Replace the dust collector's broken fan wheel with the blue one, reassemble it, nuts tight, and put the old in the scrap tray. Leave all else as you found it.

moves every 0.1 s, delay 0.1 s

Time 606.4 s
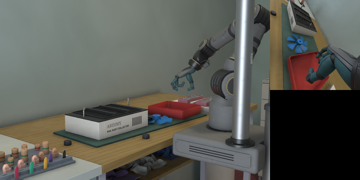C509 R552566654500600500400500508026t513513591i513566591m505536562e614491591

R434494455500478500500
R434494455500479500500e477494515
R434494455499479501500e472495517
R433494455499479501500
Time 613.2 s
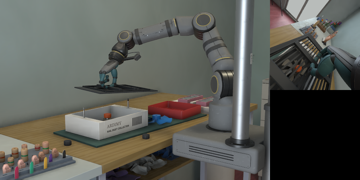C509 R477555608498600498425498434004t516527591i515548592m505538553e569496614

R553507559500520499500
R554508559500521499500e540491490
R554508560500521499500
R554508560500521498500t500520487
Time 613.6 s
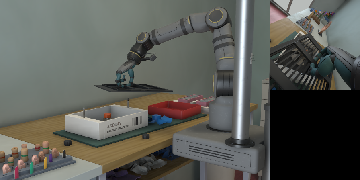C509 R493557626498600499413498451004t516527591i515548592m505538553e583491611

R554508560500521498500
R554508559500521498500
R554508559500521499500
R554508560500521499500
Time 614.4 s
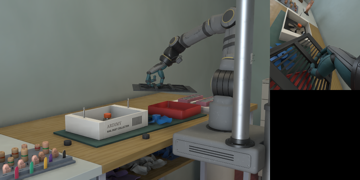C509 R526562661499600498400499493004t516527591i515548592m505538553e598491608

R554508559501521498500
R554508559500521499500
R554508559500521499500
R554508560500521499500
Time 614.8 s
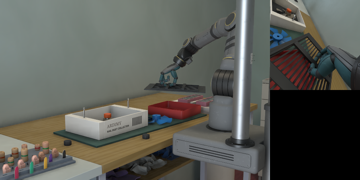C509 R542565679500600499401500515004t516527591i515548592m505538553e602494611

R554508560500521499500
R553508559500521499500
R553508559501521498500
R552509559501520498500
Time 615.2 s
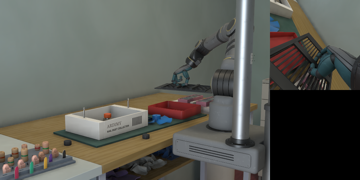C509 R559567697500600498407501536004t516527591i515548592m505538553e605500617

R549512555501519498500
R543517549500517499500
R533524537501513499500
R522530525501509499500
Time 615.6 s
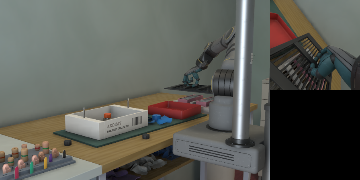C509 R574571713501600498416502554004t516527591i515548592m505538553e606508625

R511531513
R505527506
R501521502500501500500
R500515501
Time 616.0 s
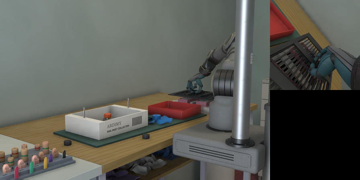C509 R578580717502600499419502558004t516527591i515548592m505538553e607515629

R499509500
hold
hold
hold
R500501500t499511494i502489493
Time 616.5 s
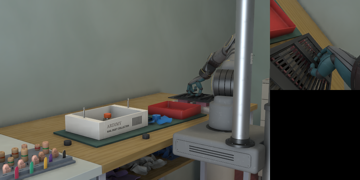C509 R578583718501600499419502559004t516527591i515548592m505538553e607516630

R500501500500501500500t501500500i500499500
Rt500499500i499501500
R500501500500500500500t500498500i499502500
Rt500498500i499503500
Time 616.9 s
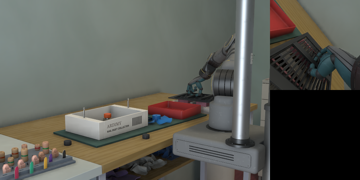C509 R578583718501600499419502559006t516525591i515549593m505538553e607516630

R499500500t500497500i500503500
Rt499492500i499510499m500499504
R499498500t498489500i498516499m500500505
R499492500t497486501i498518498m500500505
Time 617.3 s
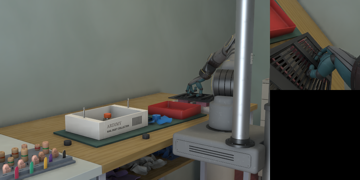C509 R578584718501600499419502559014t515520591i515556592m505537555e607516630

R499484500t498491500i499511500m500500505
R499471499m500500504
R497461497t499499499m500500504
R489459488500502500500i500499500
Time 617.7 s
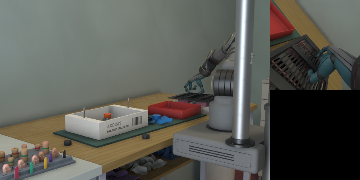C509 R578579717501600499419502559032t513509591i513570592m505537560e607515629

R478463477500503500500e496466476
R466473463500506500500e494458467
R457484452500507500500
R451492445500508500500
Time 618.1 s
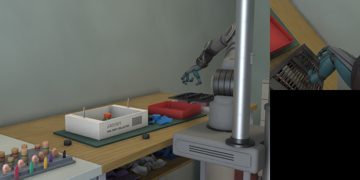C509 R572568711501600499421501562031t512509591i513569592m505537562e605506623

R448496442500508500500
R448498441500509500500
R448499441499509500500
R448499441499509500500
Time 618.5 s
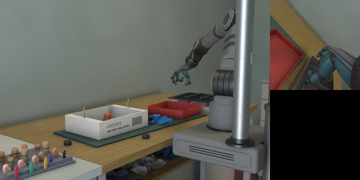C509 R556566694501600500427501568031t512509591i513569592m505537562e599493610

R449499441499509500500
R448499441500509500500
R449499442500509500500
R448499442500509500500
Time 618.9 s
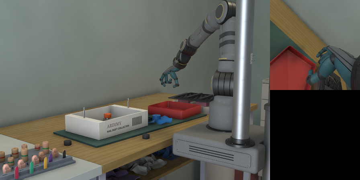C509 R540566676501600500434501575031t512509591i513569592m505537562e589485596

R449499442500509500500
R448498442500509501500
R448498442500509501500e478499458
R448497442500509501500e476502458
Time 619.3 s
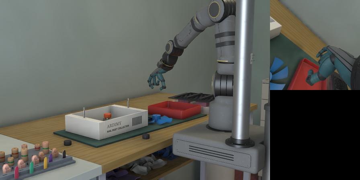C509 R524565659501600500441501581031t512509591i513569592m505537562e580482583

R448498442500509500500e473506456
R448499442499509500500e471510454
R448499442499509500500
R448499442499509501500
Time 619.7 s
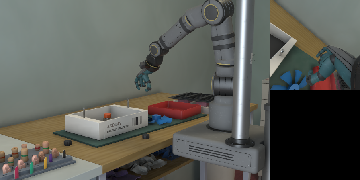C509 R508564642501600500449500586031t512509591i513569592m505537562e572483569

R448499442500509501500
R448499442500509501500
R448500443500509500500
R449503443499509500500
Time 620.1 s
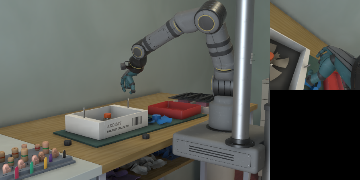C509 R492564624500600500458500591031t512509591i513569592m505537562e563489555

R451509446499508500500
R460520455499507500500
R470530466
R482533480500503500500
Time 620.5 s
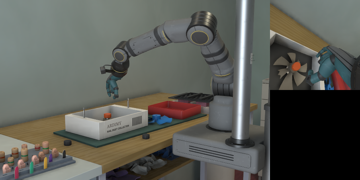C509 R478567609500600500466500594031t512509591i513569592m505537562e554499545

R491530490
R496520497
R499511500
hold
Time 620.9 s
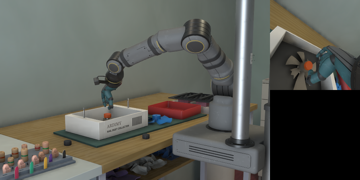C509 R474575605500600500467500595031t512509591i513569592m505537562e549505541

hold
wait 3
R501505501t501505500i500496500
R502511502
R502517502i500495500
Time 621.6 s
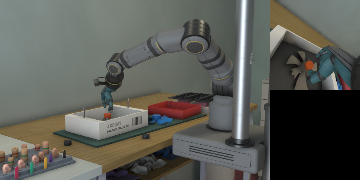C509 R474576605500600500467500594030t512510591i513569592m505537562e549505541

R502519502t501504500i501495500
R502517501i501495500
R501514501i501495500
Rt500502500i500495500
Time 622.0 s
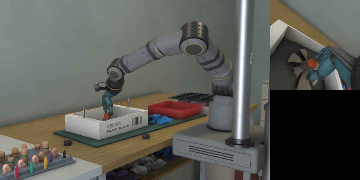C509 R475581605500600500467500594022t514515591i514562592m505537562e547507541

Ri500495500
Rt500503500i500500499
Rt501504500i500501500
Rt501504500
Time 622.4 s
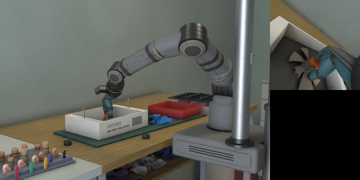C509 R475583605500600500467500595017t514518591i514558592m505537562e547508541

R501500501t501504499
hold
Rt500502499i501496499
Rt500508497i502489496m500500498
Rt501514494i503484492m500500497
Rt501515494
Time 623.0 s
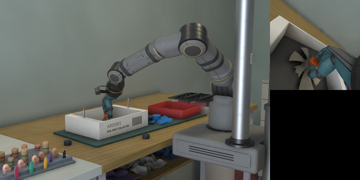C509 R475584605500600500467500594013t515522590i515558591m505537561e547508541

Rt501516493i503484492m500500497
Rt501514494i502485493
Rt500510496i501488495m500500497
R500500501500499500500t501514494i502485493
R501499501500495500500t501512495i502487494m500500497
R501499501500491501500t501509497i502490496
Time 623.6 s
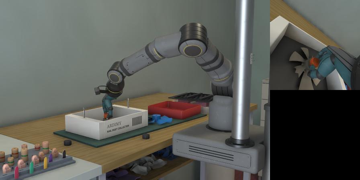C509 R475584605500600500467500594013t514522590i514558591m505537557e547508541

R500499501500487500500m500500498
R500499501500484500500t500509496m500500498
R500500501500483500500
R500500501500483500500t500511496i502489495m500501499
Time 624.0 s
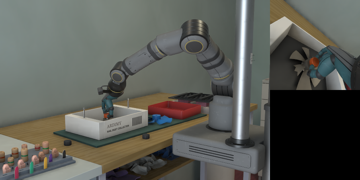C509 R475584605500600500457500590012t515522591i514558592m505537554e548504543

R500499501500483501500t500513495i502486494
R500499501499483500500t500515493i503484492
R500499501499483500500t499517492i503483491
R500500501500483500500t499519490i504481489
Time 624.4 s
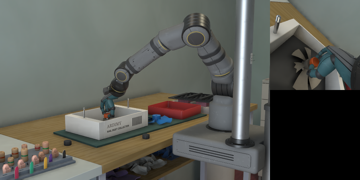C509 R475584605500600500442500581013t517523591i514557592m505538553e550499548

R500500501500483500500t499521489i505479488
R500500501500484500500
R499500501500488500500t498521489
hold
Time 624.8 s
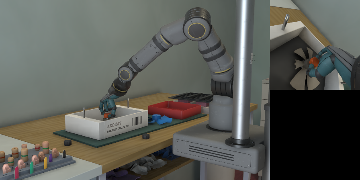C509 R475584605500600500429500570012t519523591i514557592m505538553e552494555

hold
hold
hold
hold
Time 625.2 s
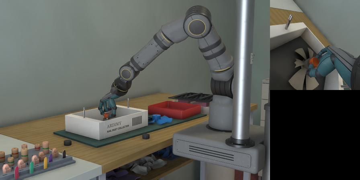C509 R475584605500600500425500566012t519523591i514557592m505538553e553493558

R500500500500493500500
R500500500500487500500
R499501500500481500500
R499501500500479500500t497521489i505479487
R499500500500477500500
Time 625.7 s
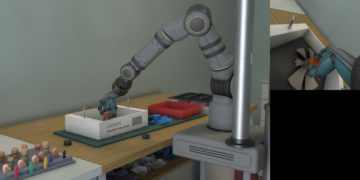C509 R475584605500600500419500559012t518523591i514557592m505538553e554491562

R500500501500477500500
R500500501500476500500
R500500501500474500500
R500500501500471501500
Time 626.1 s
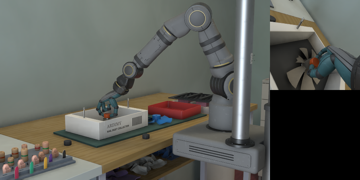C509 R475584605501600500408501538012t516523591i514557592m505538553e556488573

R499500501499465501500e491504507
R499500502499458501500e483508504
R498500502499452501500e474514499
R498500501500448501500e466521495
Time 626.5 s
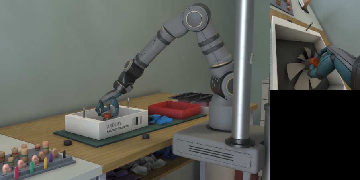C509 R475584605501600500400501506012t515523591i514557592m505538553e554489576

R498500501500445501500e459529492
R498500501500444501500e455536491
R498500501500444501500e452543492
R498500501499450501500t499522488
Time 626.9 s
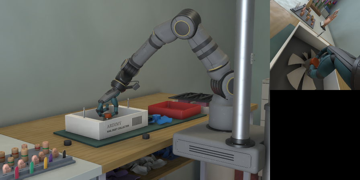C509 R474583605501600500412501453013t515522591i514557592m505538553e544496574

R498500501499464500500e472530500
R499500501499480500500
hold
hold
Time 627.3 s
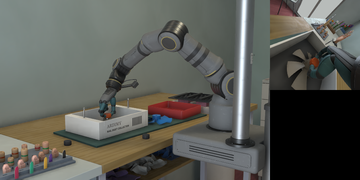C509 R474583605500600500439500420013t515522591i514557592m505538553e534505574

hold
hold
R500500501
hold
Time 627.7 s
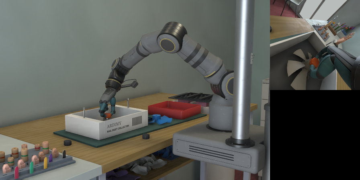C509 R474583605500600500441500419013t515522591i514557592m505538553e534506574

hold
hold
R500500501
hold
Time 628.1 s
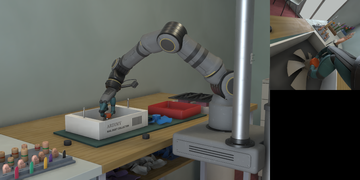C509 R475583605500600500441500419013t514522591i514557592m505538553e534506574

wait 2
R499500501t500518491i504482490
R498500501500501500500t500507497i502493497
Rt500499500i500501500
R498500501500500500500t500499500
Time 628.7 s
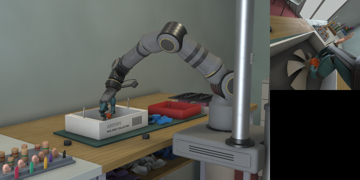C509 R474583605500600500441500419013t514522591i514557592m505538553e534506574

Rt499498500i499502500
Rt499498500i499503500
R500496500t498495500i499505500m500500501
R501491500t497489500i499510500m500499504
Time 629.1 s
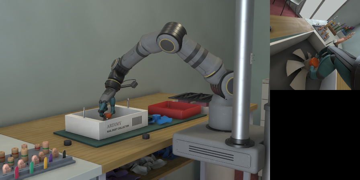C509 R474584605500600500441500419017t514519591i514560592m505538553e534506574

R502488500t499488501i499510501m500500505
R502488500t500492501m500500505
Rt501497500i500503500m500500505
R501495500m500499504
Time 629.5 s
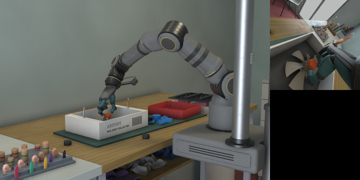C509 R474580605500600500441500419034t512508592i513570593m505538558e535505573

Rm500499503
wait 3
Rt500500501i500501502
Rt500497506i499505507
Rt501491511i499512511
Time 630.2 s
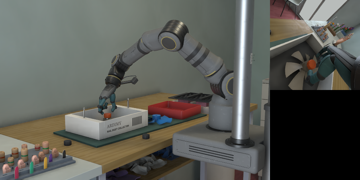C509 R474580605500600500441500419033t513508592i513571593m505536562e535504573

Rt501485510i500515509
Rt500486506i501511504
Ri501506500
Rt499496500i501502500
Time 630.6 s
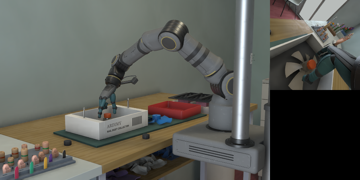C509 R474580605500600500441500419056t514493603i512587604m505536562e535504573

hold
hold
hold
R500500501500508500500t500506501i500494501
